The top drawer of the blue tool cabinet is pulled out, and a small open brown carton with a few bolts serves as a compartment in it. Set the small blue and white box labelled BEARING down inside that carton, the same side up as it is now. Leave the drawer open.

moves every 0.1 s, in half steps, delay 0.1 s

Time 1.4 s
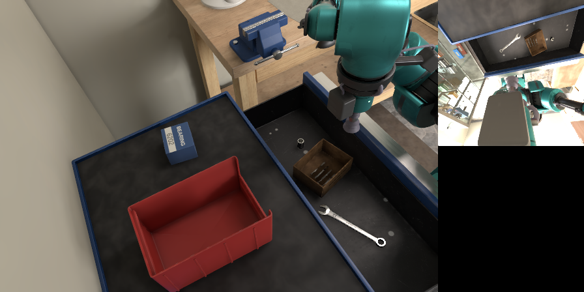C553 R540612335500600499457500590040e546600397

hold
R487502507500502500500
R470506518500506503500
R447510532499510504500
R426514544497514506500
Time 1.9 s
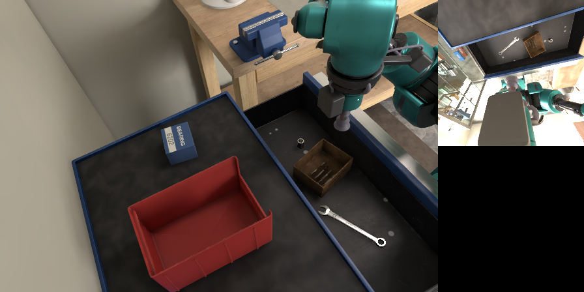C553 R533613339498600499461500592040e545602400

R413518551497514506500
R409520552498514507500e492518532
R410524554498516507500e492516530
R411526555498516507500e491518525
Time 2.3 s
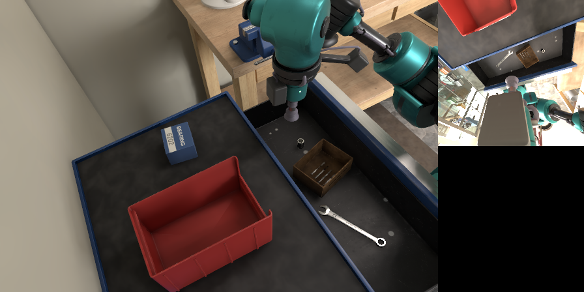C553 R513618351494600498472501596040e542606407

R410528554498514507500
R411530552498514507500
R413534551498514507500
R413538551498514507500
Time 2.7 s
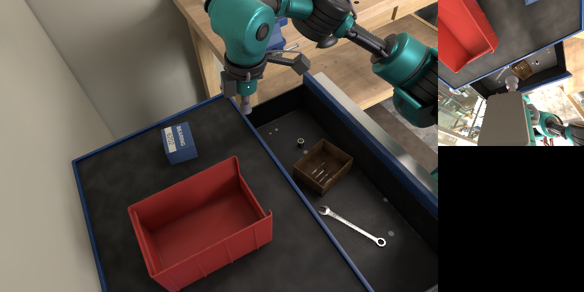C553 R493625363489599497483501599040e540612411

R414544550498516507500
R417548550497516508500
R420552544497514508500
R423558541498514507500
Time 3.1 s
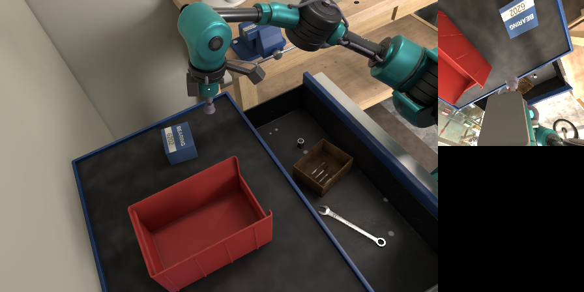C553 R475635374484599497495502600040e536618411

R430562534498516507500
R443562527498516507500
R460550516498512507500
R474536508499508504500
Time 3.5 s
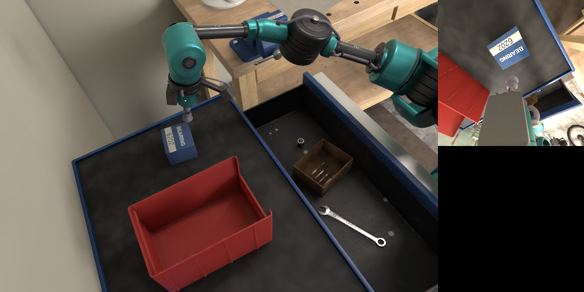C553 R462648380479598498506504600040e532625409

R487520504500504503500
R497508500500502503500
R500500500
hold
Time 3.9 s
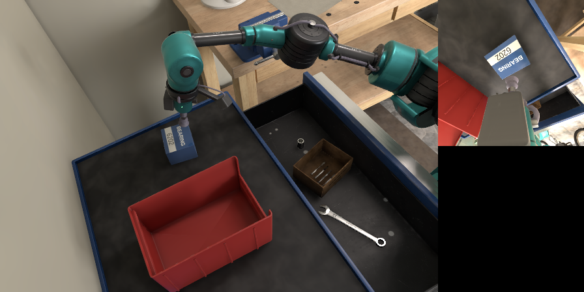C553 R460651381477597498508504600040e532626409

R500500500500500500460
R499508499
R493522498
R489532500
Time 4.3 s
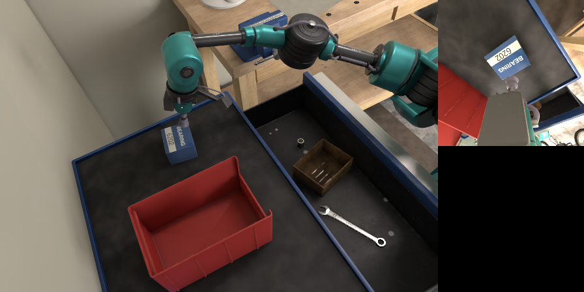C553 R459653381477597498508504600000e531627409

R486536500
R487532498
R490528498
R493520498
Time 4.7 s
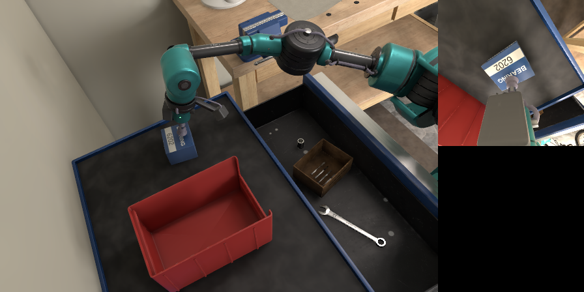C553 R457661380477597498508504600000e530631408

R494516500
R497508500
hold
R500502500
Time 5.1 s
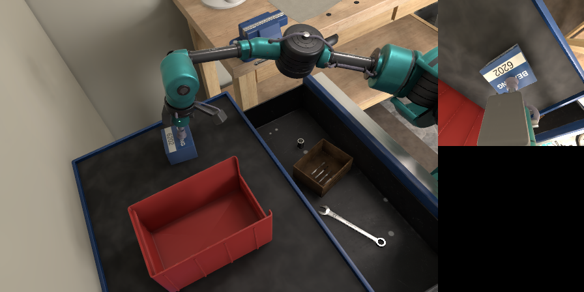C553 R456663380477597498508504600000e530632408

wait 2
R499504499
R497508500
R497510500
R497512500
R500500500
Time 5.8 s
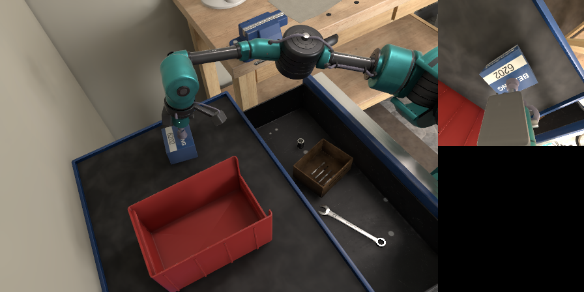C553 R456663380477597498508504600000e529632407

hold
hold
hold
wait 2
R506482500500504500500
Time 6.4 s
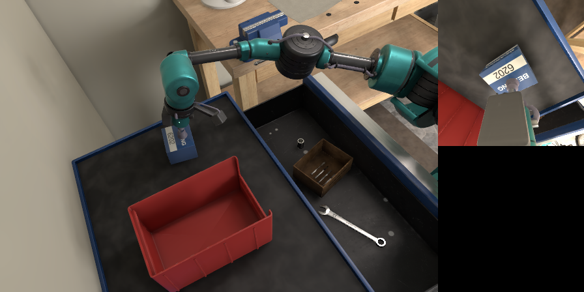C553 R456663380478597498508504600000e529632407

R518460499500510500500
R544446496500518500500
R569444497499524499500
R589460497499526499500
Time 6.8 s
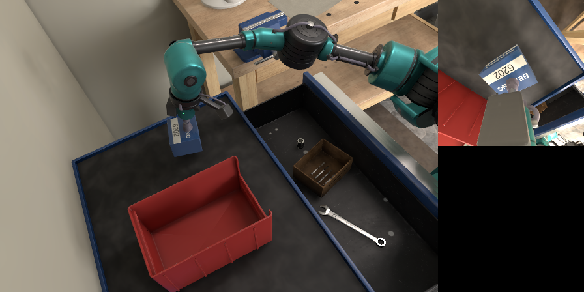C553 R465653380478598500520504598000e533626414

R602482496499526499500
R606494495500526497500
R606498495499528496500
R608500496497528497500e529496547
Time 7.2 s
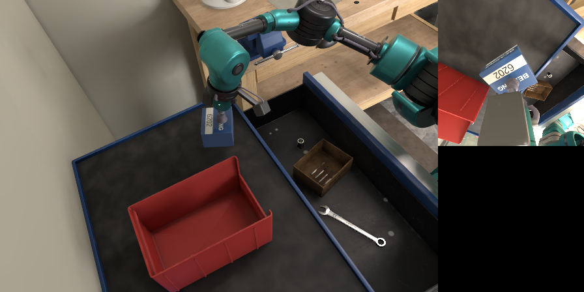C553 R488650379479598504540504592000e540625429

R608500496499526499500e525502540
R609500495500526497500e515514530
R606500495500528497500
R608500496500528497500
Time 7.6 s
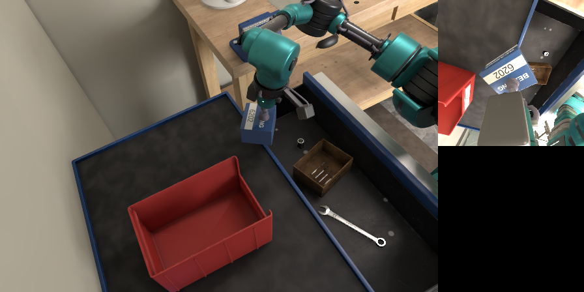C553 R512650378481598508558505581000e545626436

R609500495499526496500e505508511
R606504495499526496500
R602514496500528497500
R588540496500528497500e494516503
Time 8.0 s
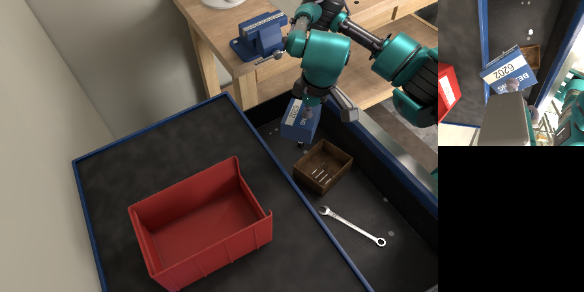C553 R535652377484598510573505568000e546627439

R567570497500528497500e490528504
R540592498499526496500e493530504
R520600497500526497500e491532506
R507594499499526499500e493530501
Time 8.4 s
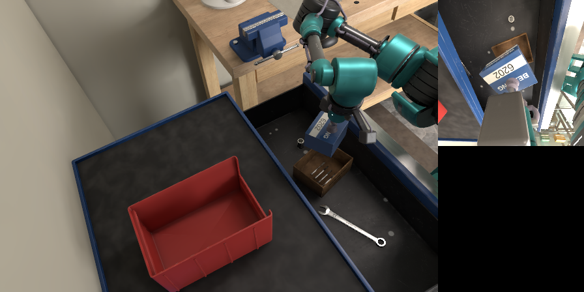C553 R545671376489598513586503551000e544634439

R503578500499526499500
R501556501499518499500
R500536500500510500500
R500518500
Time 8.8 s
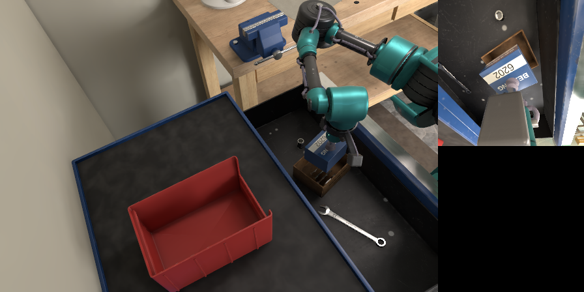C553 R545684376491599514592503539000e543639440

R500504500500502500500
hold
hold
R499514499503500500500
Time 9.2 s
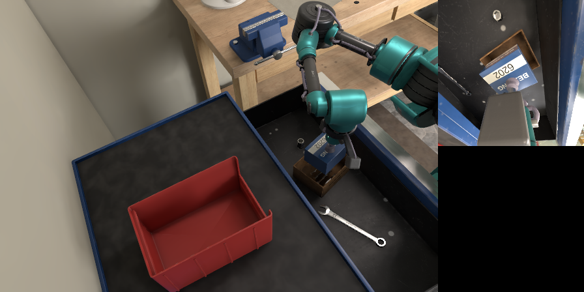C553 R545685376492599514593503538000e543639440

R499528499
R497538500
R500544500501500501500
R500542500
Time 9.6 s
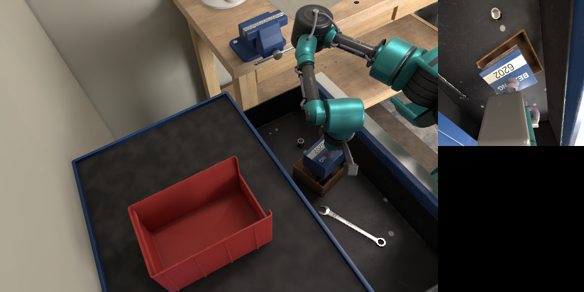C553 R545693376492598515593502538000e541642439

R500534500
R500524500
R500516500e499498501
hold
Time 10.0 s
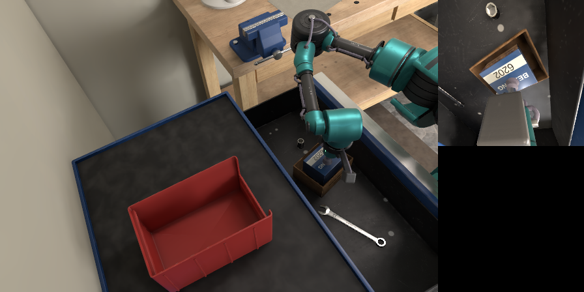C553 R545699376491598515593502538000e541643438

hold
hold
hold
R500502500
R500506500
